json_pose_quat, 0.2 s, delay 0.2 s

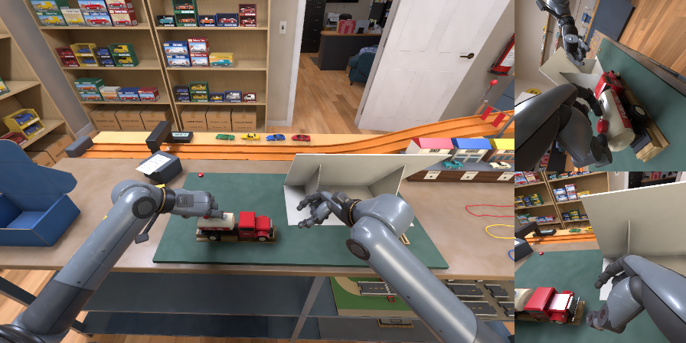R 523 12 144, -15 65 -74, 99 9 -11, 25, tips 17 18 124, 26 75 125, 6 44 75, -13 40 66. L 476 288 109, 50 2 -86, -30 94 -15, 17, tips 17 -23 107, 26 -69 109, 6 -44 74, -13 -40 66. Base. Camera 131 25 618, 73 23 -65, 29 -96 0
{"right": {"position": [0.523, 0.012, 0.144], "rotation": [0.297, -0.645, -0.676, -0.199], "gripper": 0.025, "thumb": [0.017, 0.018, 0.124], "index": [0.026, 0.075, 0.125], "middle": [0.006, 0.044, 0.075], "ring": [-0.013, 0.040, 0.066]}, "left": {"position": [0.476, 0.288, 0.109], "rotation": [0.259, -0.168, 0.951, -0.035], "gripper": 0.017, "thumb": [0.017, -0.023, 0.107], "index": [0.026, -0.069, 0.109], "middle": [0.006, -0.044, 0.074], "ring": [-0.013, -0.040, 0.066]}, "base": [0.000, 0.000, 0.000]}

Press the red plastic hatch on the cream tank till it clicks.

{"right": {"index": [0.027, 0.075, 0.125], "middle": [0.006, 0.044, 0.074]}, "left": {"position": [0.473, 0.305, 0.124], "rotation": [0.200, -0.172, 0.964, -0.029], "thumb": [0.018, -0.023, 0.107], "index": [0.025, -0.069, 0.109]}}
